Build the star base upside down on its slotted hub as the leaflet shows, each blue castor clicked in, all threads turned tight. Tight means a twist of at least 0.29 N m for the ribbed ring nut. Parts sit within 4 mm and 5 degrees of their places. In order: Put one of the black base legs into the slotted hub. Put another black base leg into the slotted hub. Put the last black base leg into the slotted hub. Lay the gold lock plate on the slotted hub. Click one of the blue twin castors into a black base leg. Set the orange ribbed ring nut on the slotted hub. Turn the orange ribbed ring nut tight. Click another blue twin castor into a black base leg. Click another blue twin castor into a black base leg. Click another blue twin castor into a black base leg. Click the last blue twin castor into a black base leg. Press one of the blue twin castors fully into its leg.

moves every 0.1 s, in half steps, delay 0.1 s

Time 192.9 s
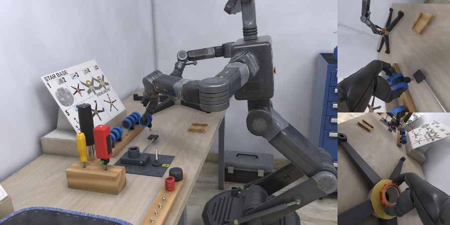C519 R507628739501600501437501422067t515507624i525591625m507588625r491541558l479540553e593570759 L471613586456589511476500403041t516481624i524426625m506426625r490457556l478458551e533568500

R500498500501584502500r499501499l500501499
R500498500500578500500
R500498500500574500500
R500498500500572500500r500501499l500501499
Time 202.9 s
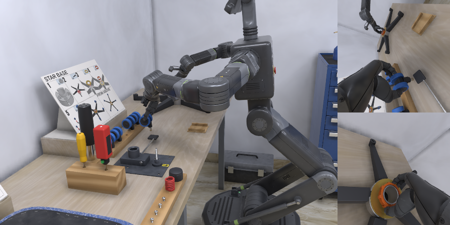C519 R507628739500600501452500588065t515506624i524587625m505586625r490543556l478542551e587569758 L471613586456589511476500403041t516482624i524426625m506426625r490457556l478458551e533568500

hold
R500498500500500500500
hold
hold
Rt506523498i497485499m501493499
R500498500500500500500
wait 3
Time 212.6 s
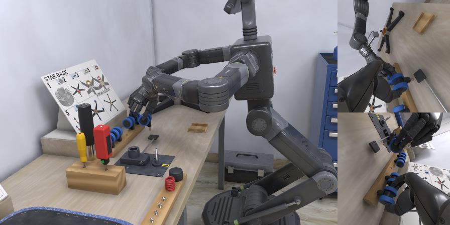C519 R453625627456589512470498405044t515515625i524574625m505574625r490540566l478539560e528572704 L470612586456589510477500403041t515481624i524426625m506426625r490457556l478458551e533567500

Rt504539487i498482495m500483494r500500497
Ri498480495m500481494r500500497l501501497
Rr500500497
Rr500500497l500500498
Rm501481494r500500497l500500498
hold
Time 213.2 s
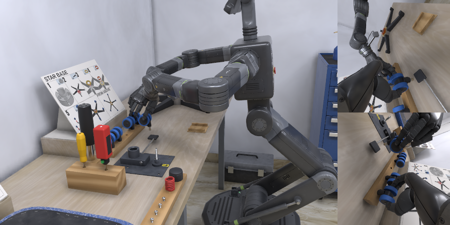C519 R453625627456589512470499405041t515518624i524574625m505574625r490540561l479540555e528572704 L470612586456589510477500403041t515481624i524426625m506426625r490457556l478458551e533567500

R503500501503500496500r500501497l500501498
R504482500
R505458502
R506432512t503534490i498481496m500482495r500501499l500501498e499456512
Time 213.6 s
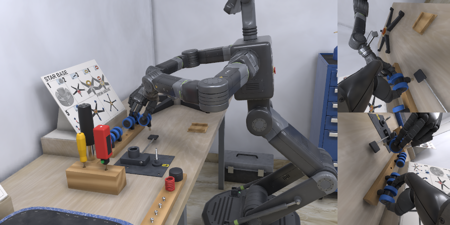C519 R453624627457590513470500405041t515518624i524574625m506574625r490541558l479540553e528571704 L470612586456589510477500403041t515481624i524426625m506426625r490457556l478458551e533567500

R511422530501504502500t502527493i498485497m500486496 L505496504
R519442562501510502500t502530491i498483496m499484495r499501499 L502494526500492500500
R525470593500516500500t503534489i498481495m499482494r499501499 L500494552500482500500
R528488607500518500500t503538487i498480494m499481493r499501499 L496492576499474503500
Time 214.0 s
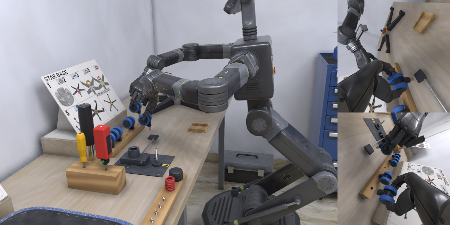C519 R455611633457589515467500406041t516518624i524574626m506574625r490541557l478541551e530563711 L470612587456589509479500402041t515481624i524426625m506426625r490457556l478458551e532568501

R529492609500518500500r500502499e547490582 L494490593499470503500
R530494606500518500500e547490575 L494488602499466503500
R530494606503518501500r500501500e553492572 L492486607500462504500
R530496606503518501500e555496566 L493486612502460504500
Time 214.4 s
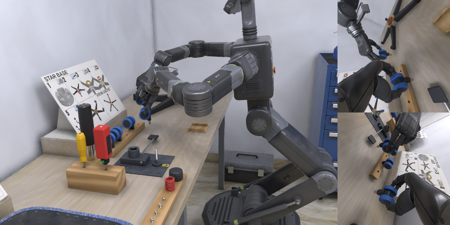C519 R461609656459589520455499411041t515518624i524574625m506574625r490543556l478541551e540561728 L469611605454589499500499400041t515481624i524426625m506426625r490457556l478458551e519575511

R529494604500516500500e559496562 L494484611502460504500
R531496608500518500500e562498560 L493486614500458504500
R531494608500518500500e568498557 L492486612500460504500
R530494606502518499500e567498551 L492488612499460503500
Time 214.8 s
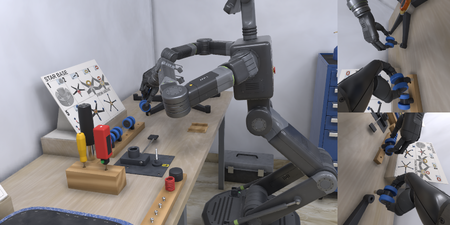C519 R468608678461589526444500417041t515518624i524574625m506574625r490543556l478541551e553560742 L467608628454588486529500404041t515481624i524426625m506426625r490457556l478458551e502582536

R529492604503518501500e565496543 L492486610497460504500
R529496604503518501500e569498541 L493490609497462504500
R529494604500518500500e568498537 L492490607499462503500t504462487i498520495m499519494
R530494602500518500500e568500532 L491490608499462503500
